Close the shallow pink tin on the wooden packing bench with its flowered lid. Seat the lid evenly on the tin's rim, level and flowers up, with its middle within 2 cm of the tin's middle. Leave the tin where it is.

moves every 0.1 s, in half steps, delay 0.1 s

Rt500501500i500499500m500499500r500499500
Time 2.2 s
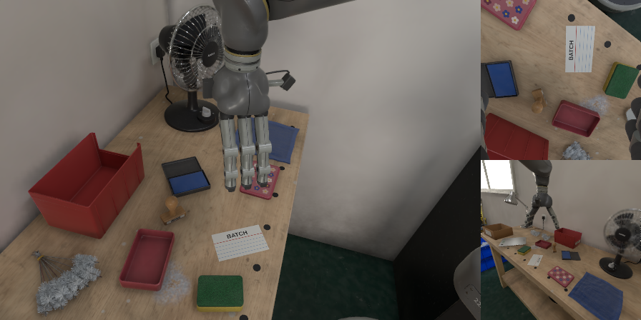C542 R501599367500600500524500403152t500408676i530590678m500590678r470590678e587501328

R502504504500506500500t500509500i500491500m500491500r500491500
R507510511500518500500t500512500i500488500m500488500r500488500
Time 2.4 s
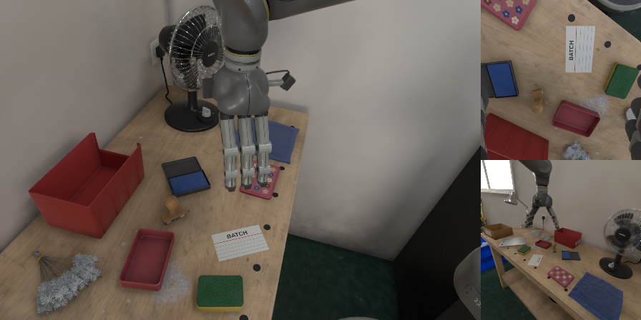C542 R501599367500600500524500403152t500408676i530589678m500589678r470589678e587501328

R514522527500534500500t500511499i500489499m500489499r500489499
R522536544499550502500t500508499i500490499m500490499r500490499
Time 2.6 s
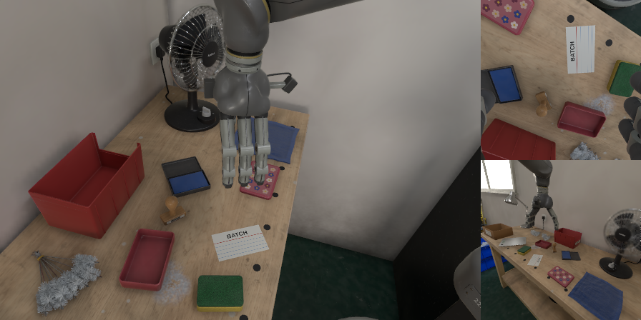C542 R502601369500600500515500401140t500417677i530580679m500580679r470580679e587501328

R529544553499560502500t500507500i500489500m500489500r500489500
R531548557499562502500t500507500i500488500m500488500r500488500
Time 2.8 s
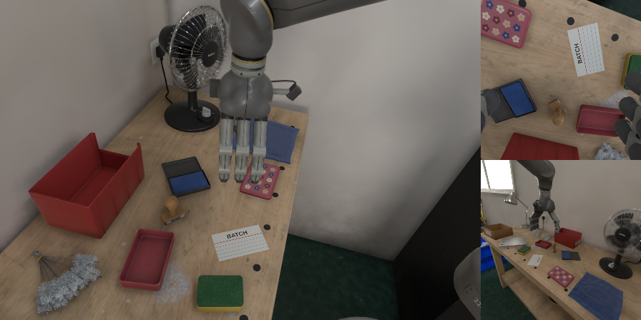C542 R504605374499600500493500400130t500421676i530574678m500574678r470574678e586502329

R531548557500562500500t500507500i500489500m500489500r500489500
R531548557500562500500t500507499i500495500m500495500r500495500
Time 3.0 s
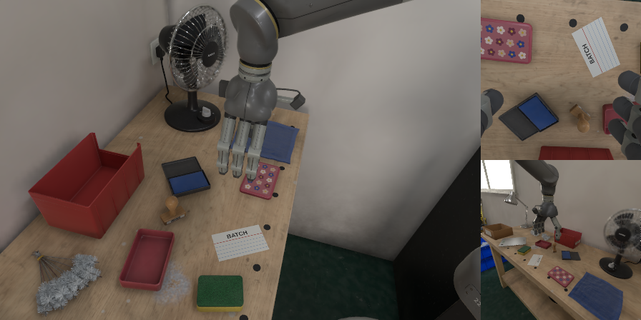C542 R508611380499600499469499405119t500425676i530567678m500567678r470567678e585503331

R531548557499560502500t500508499i500496500m500496500r500496500
R533548558499560502500t500508499
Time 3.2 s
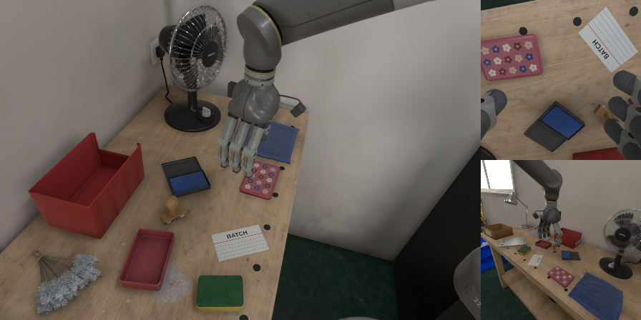C542 R511616387499600499447499415111t500429676i530564678m500564678r470564678e584505334

R531548557502562501500t500500501i500496500m500496500r500496500
R529550553502562501500t500509501i500492500m500492500r500492500
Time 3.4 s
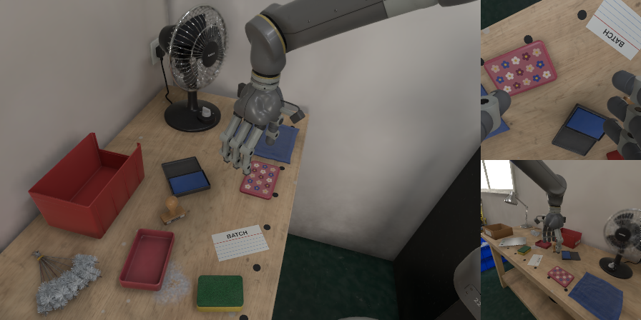C542 R515622394499600499428498430105t500434676i530562678m500562678r470562678e583507336

R526552549499560502500t500501500i500499500m500499500r500499500
R526556549499560502500t500511500i500496500m500496500r500496500
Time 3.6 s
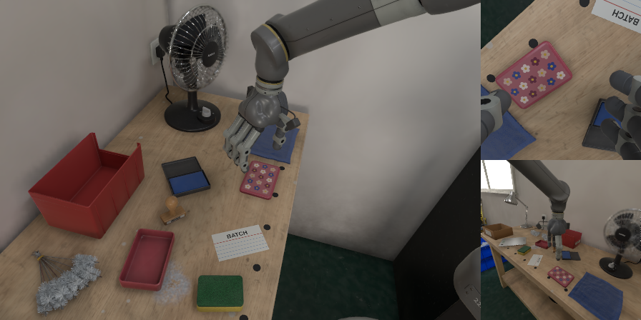C542 R518627399498600500414498450100t500435677i530558678m500558678r470558678e581509339

R523564542500562500500t500500499i500504500m500504500r500504500
R518568535502562501500i500503500m500503500r500503500
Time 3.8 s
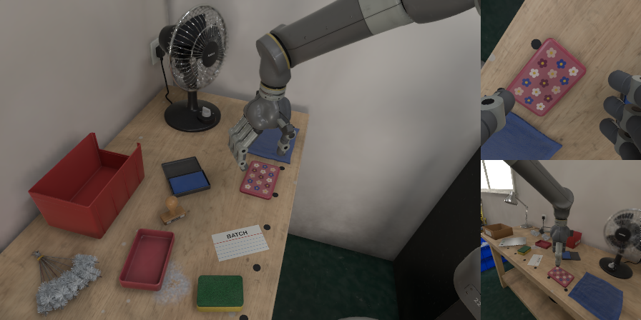C542 R521634405498600499404498472096t500438676i530558678m500558678r470558678e579512342

R515566526502560501500
R512560519502560501500
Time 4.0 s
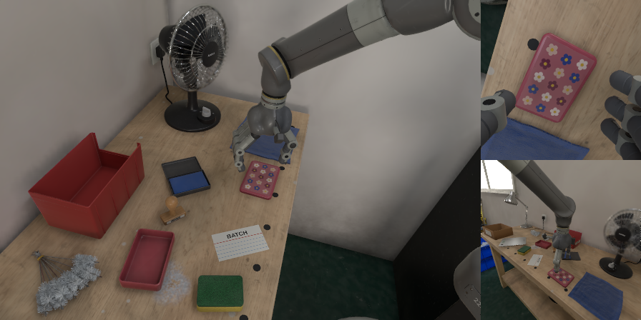C542 R523642408498600500400498496100t500437676i530560678m500560678r470560678e576516344

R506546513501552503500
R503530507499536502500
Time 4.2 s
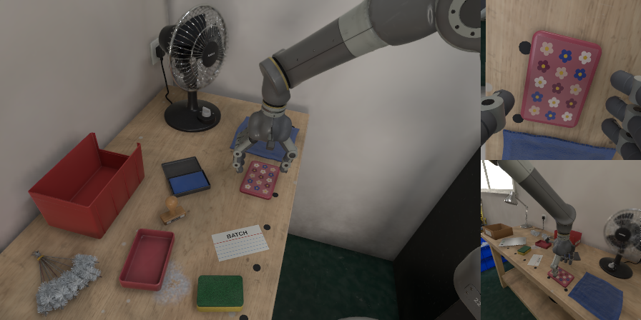C542 R524648410498600501402498519101t500437676i530561678m500561678r470561678e573520345

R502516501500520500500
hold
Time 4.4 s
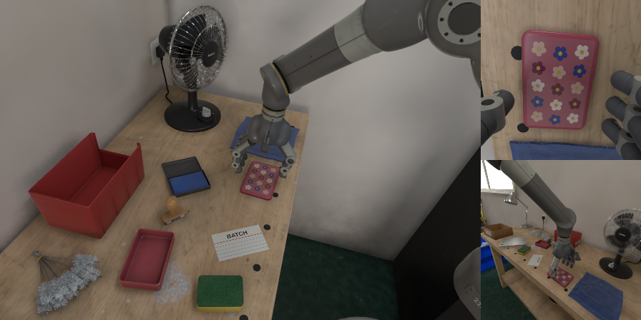C542 R524651411497600500405497530101t500436676i530561678m500561678r470561678e571522346

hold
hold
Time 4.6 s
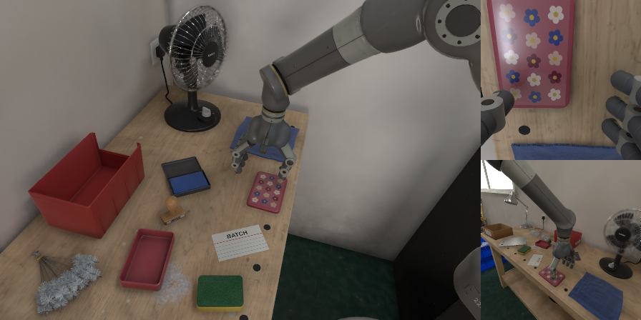C542 R524652411497600501405497532101t500436676i530561678m500561678r470561678e571522346

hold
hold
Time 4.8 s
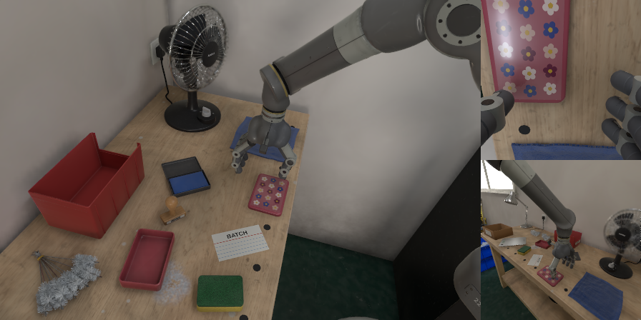C542 R524652411497600501405497531101t500436676i530561678m500561678r470561678e571522346

hold
R504498490
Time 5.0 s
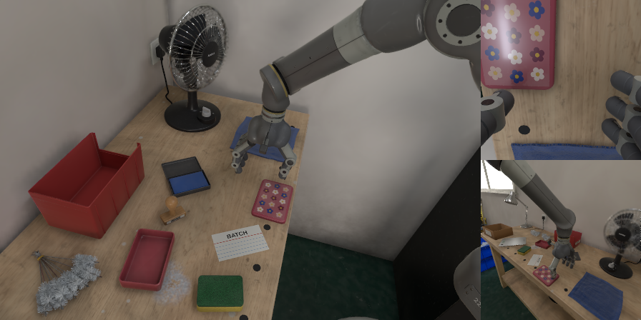C542 R524651411497600501405497531101t500436676i530561678m500561678r470561678e571522346

R509498477
R514494462500498500500
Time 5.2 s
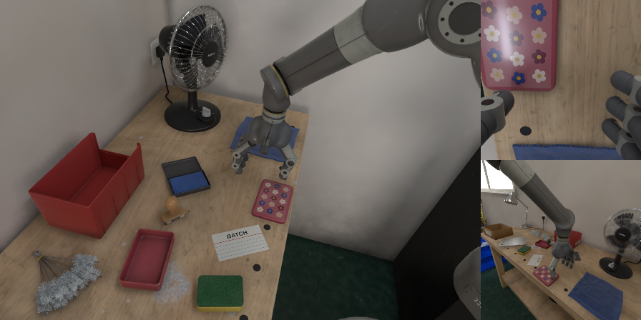C542 R524651409497600501405497531101t500436676i530561678m500561678r470561678e571522345

R519494450
R518504448500498500500
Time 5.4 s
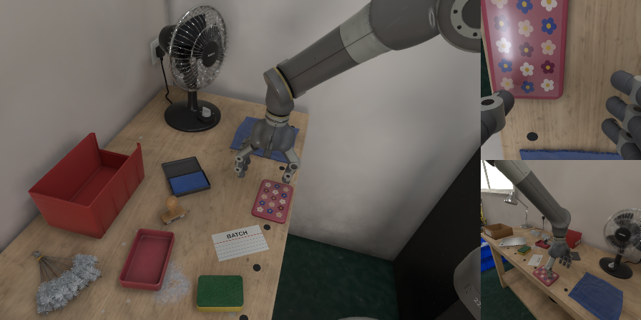C542 R526651405497600501405497530101t500436676i530561678m500561678r470561678e572519343

R518516452500498500500
R513522468
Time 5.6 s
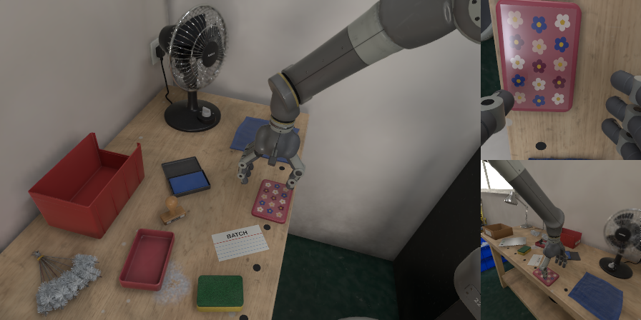C542 R528652399497600501405497530101t500436676i530561678m500561678r470561678e573516340

R506522483
R501522494
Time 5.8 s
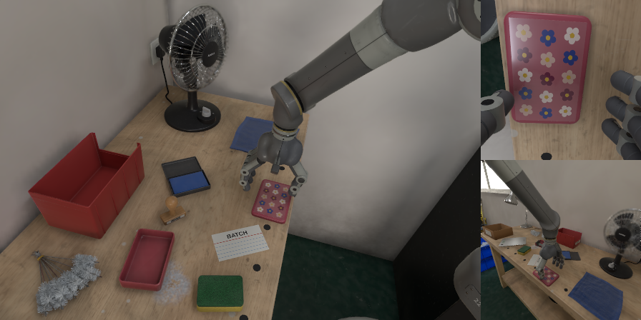C542 R530654396497600501404497529101t500436676i530561678m500561678r470561678e574515339

R501524498
R500522500
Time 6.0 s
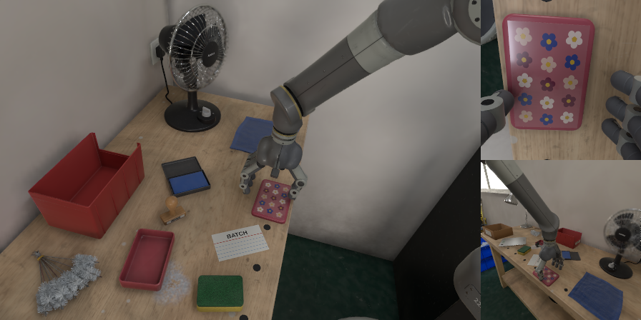C542 R530657395497600501404497529101t500436676i530561678m500561678r470561678e573516340

R500518500
R500516500t500506501i500496500m500496500r500496500
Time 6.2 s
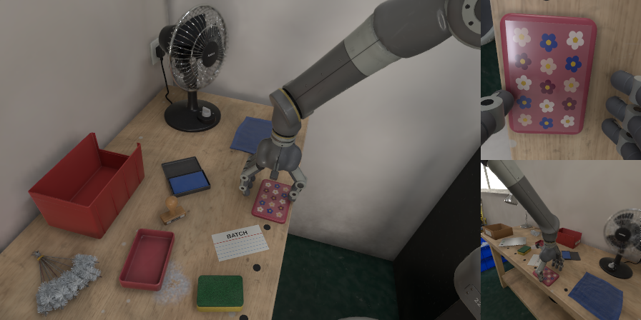C542 R530658395498600501405498530101t500436675i530561678m500561678r470561678e572517340

Rt500507501i500495500m500495500r500495500
R500514500i500495500m500495500r500495500
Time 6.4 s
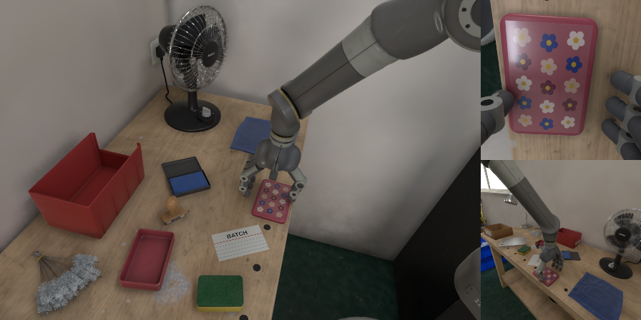C542 R530658395499600501405499530099t500437675i530560678m500560678r470560678e571518340

Rt500505501i500495500m500495500r500495500
Ri500495500m500495500r500495500
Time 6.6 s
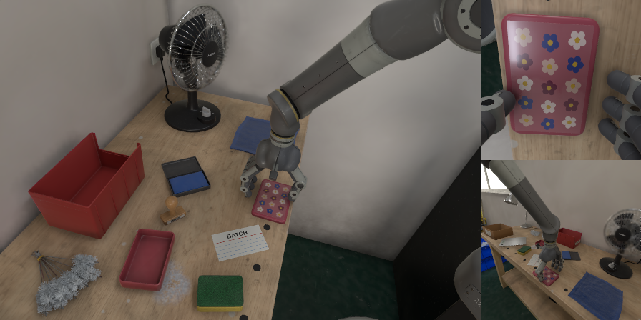C542 R530658395499600500405499530095t500438675i530557678m500557678r470557678e571518340

Rt500505501i500495500m500495500r500495500
Rt500501501i500495500m500495500r500495500
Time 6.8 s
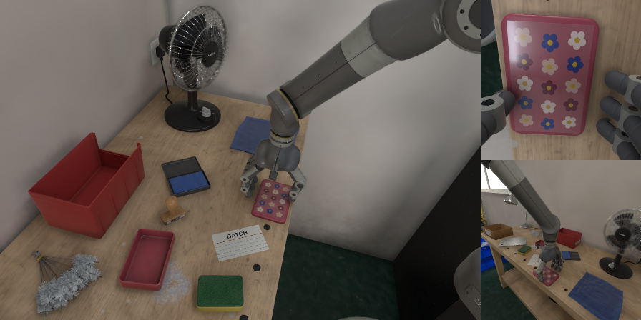C542 R530658395500600500405500530093t500438675i530554678m500554678r470554678e571518340

Ri500495500m500495500r500495500
Ri500495500m500495500r500495500
Ri500495500m500495500r500495500
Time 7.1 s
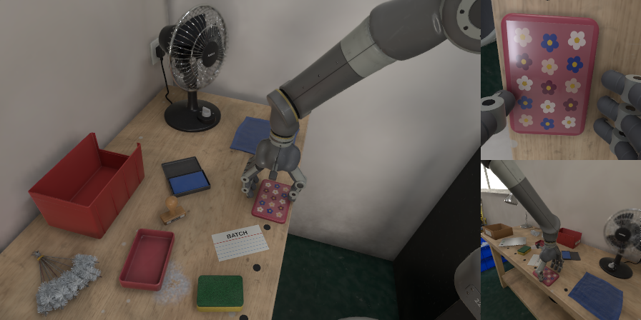C542 R530658395500600500405500530090t500438675i530550678m500550678r470550678e571518340

Ri500495500m500495500r500495500
Ri500495500m500495500r500495500
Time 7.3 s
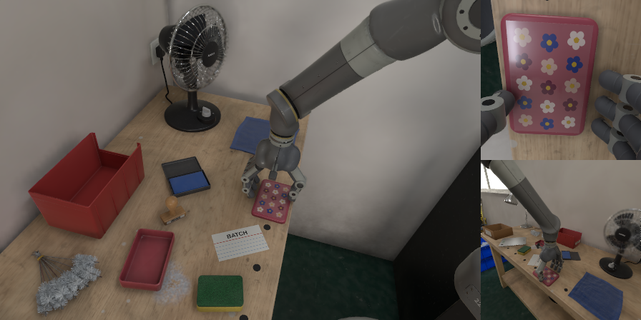C542 R530658395500600500405500530087t500437675i530548678m500548678r470548678e571518340

Ri500495500m500495500r500495500
Ri500495500m500495500r500495500
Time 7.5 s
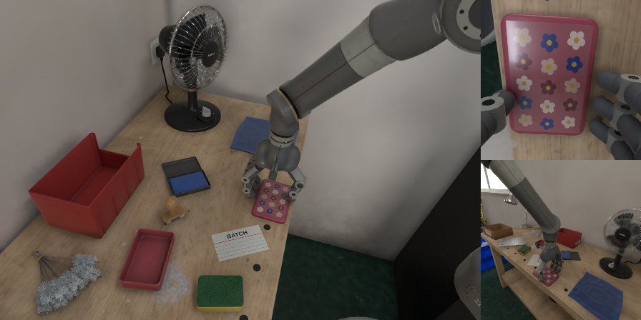C542 R530658395500600500405500530084t500437675i530545678m500545678r470545678e571518340

Ri500495500m500495500r500495500
Ri500495500m500495500r500495500
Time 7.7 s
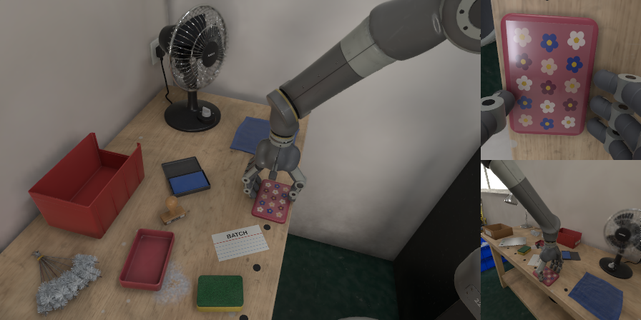C542 R530658395500600500405500530082t500437675i530542678m500542678r470542678e571518340

Ri500495500m500495500r500495500
Ri500499500m500495500r500495500
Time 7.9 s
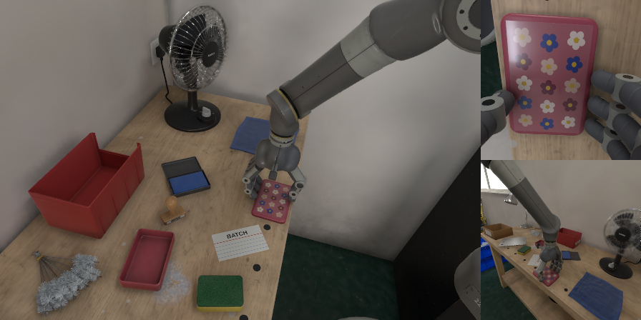C542 R530658395500600500405499530079t500437675i530539678m500539678r470539678e571518340

Rt500505501m500499500r500499500
Rt500507501i500499500
hold
Rt500507501i500498500m500498500r500498500
hold
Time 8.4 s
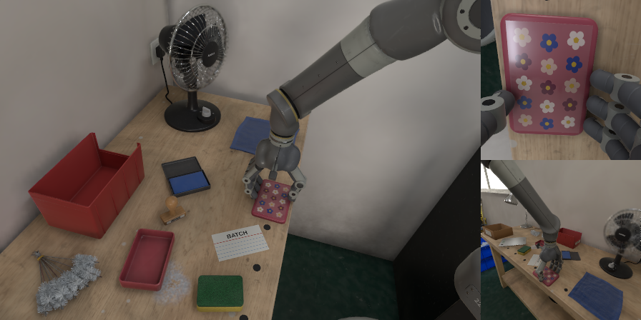C542 R530658395499600500405499530078t500437675i530539678m500539678r470539678e571518340

hold
R500506500t500507501i500499500m500499500r500499500
R500498500i500505500m500505500r500505500
R500490500t500501501i500518500m500518500r500518500
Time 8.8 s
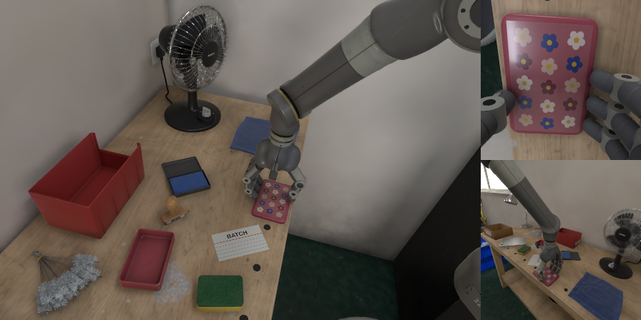C542 R530658395499600500404499530077t500438675i530539678m500539679r470539678e571518340

R501482498t500497501i500522500m500522500r500522500
R502478492t500495500
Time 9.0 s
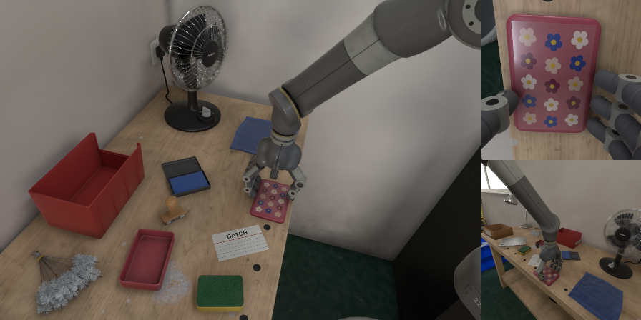C542 R530657395498600501404498529084t500441676i530548679m500548679r470548679e572517340

R506482487m500509499
R506488483
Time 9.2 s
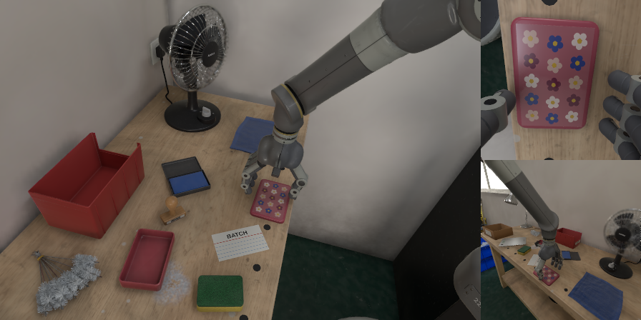C542 R530654394497600501404497529098t500438676i530560679m500559679r470559679e573515339

R506494483
R505498484
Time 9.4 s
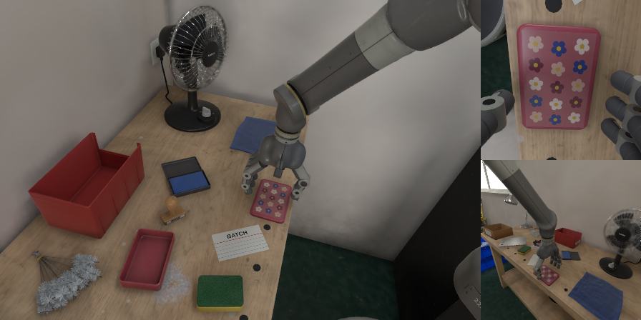C542 R531653392497600501404497529101t500437676i530561678m500561678r470560679e574513337

R504498490
hold
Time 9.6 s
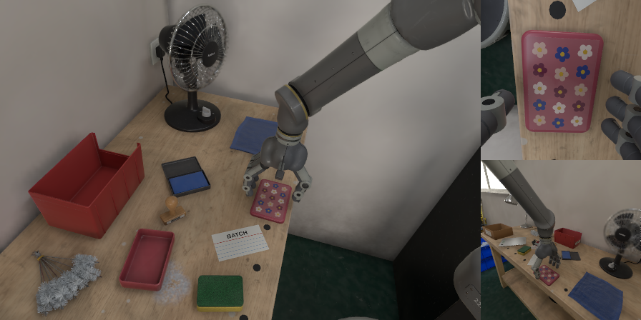C542 R531653391497600501404497529101t500437676i530561678m500561678r470561679e575512336

R501502498
hold
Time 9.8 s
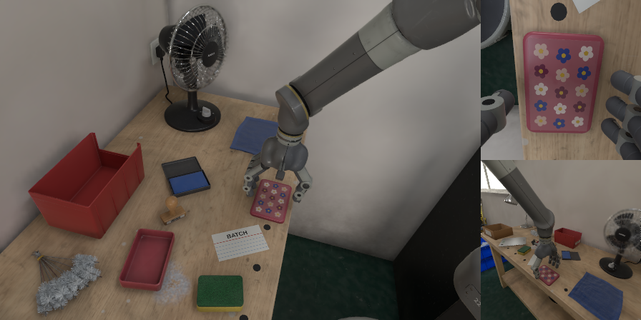C542 R531653390497600501404497529101t500437676i530561678m500561678r470561679e575512336

hold
R497506501
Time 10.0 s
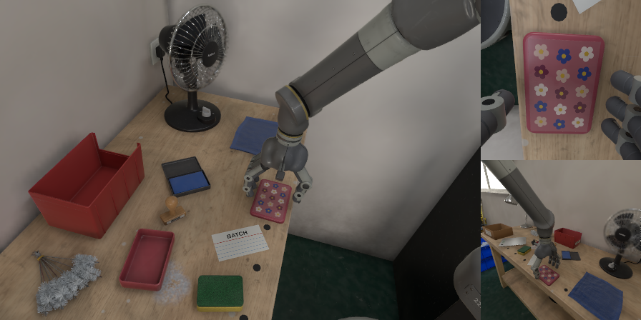C542 R531653390497600501404497529101t500437676i530561678m500561678r470561679e575512336

R492516502
R492524502
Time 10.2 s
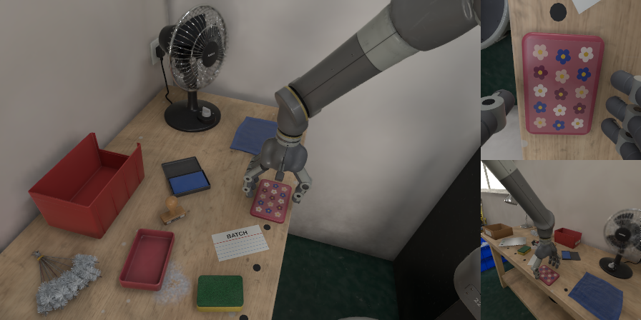C542 R531654390497600501404497529101t500437676i530561678m500561678r470561679e575512336

R497526501
R500524500
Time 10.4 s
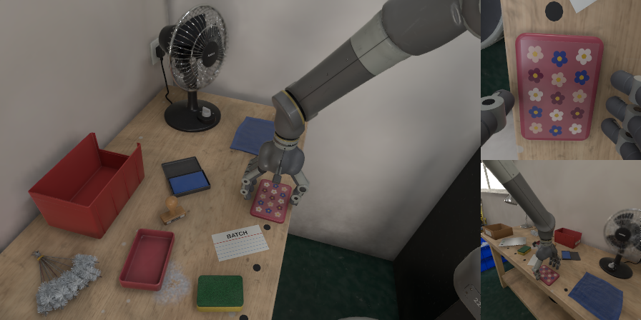C542 R530657391497600501404497529101t500437676i530561678m500561678r470561679e573514337

R500518500
R500510500
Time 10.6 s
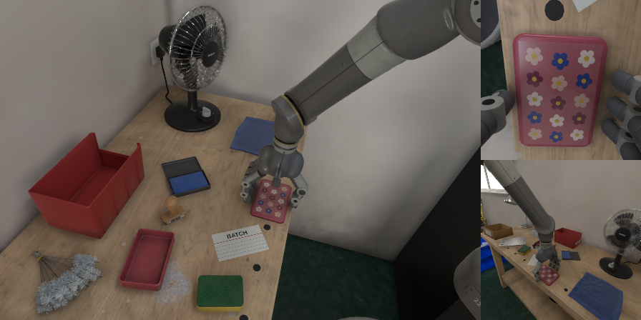C542 R530660391497600501404497529101t500437676i530561678m500561678r470561679e572516338

hold
Rt500506500i500497500m500496500r500497500
Rt500507500i500496500m500495500r500496500
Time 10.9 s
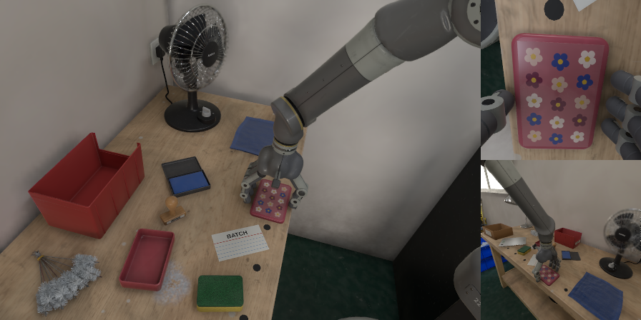C542 R530660391497600501404497529101t500436676i530561678m500561678r470561679e572516339

Rm500495500
Rt500505500i500496500m500495500r500496500
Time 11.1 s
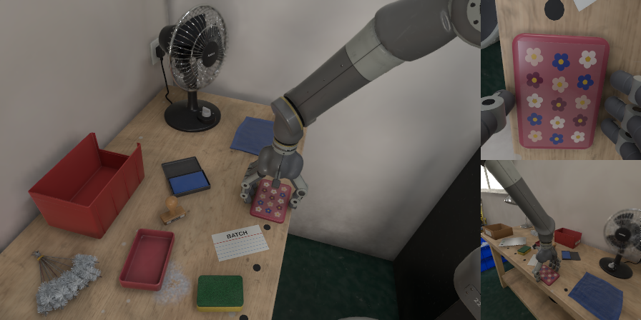C542 R530660391497600501404497529097t500438676i530560678m500559678r470559678e572516339

Ri500496500m500495500r500496500
Rt500499500i500496500m500499500r500496500
Ri500495500r500495500
Rt500499500m500501500
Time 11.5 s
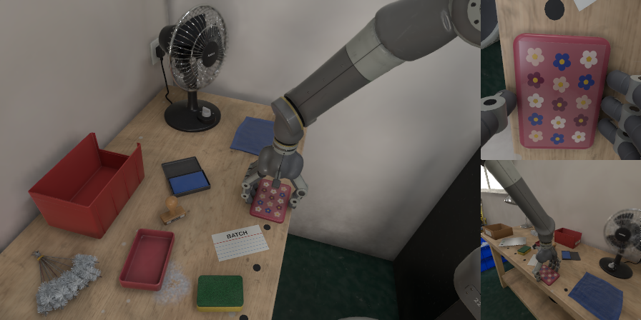C542 R530660391497600501404497529094t500439676i530556678m500556678r470555678e572516339

Ri500495500r500501500
Rt500504500i500499500m500498500r500500499
Rt500505500
Rr500498500
Rm500498500
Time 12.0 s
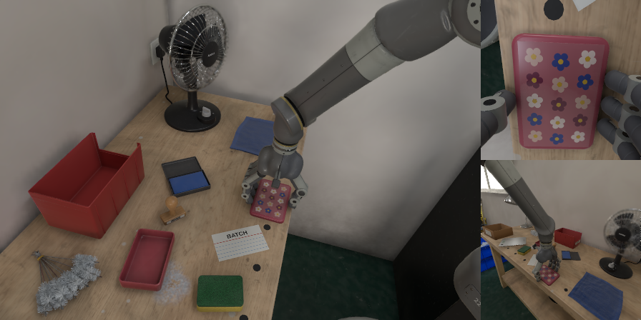C542 R530660391497600501404497529093t500439675i530555678m500555678r470555678e572516339

Ri500498500
hold
hold
R498504499
R498506499
hold
R501508498
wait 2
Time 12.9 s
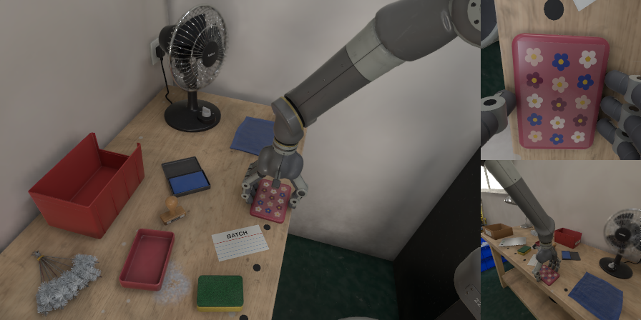C542 R530660391497600501404497529093t500439675i530555678m500555678r470555678e572516339

R498494499
R496476495
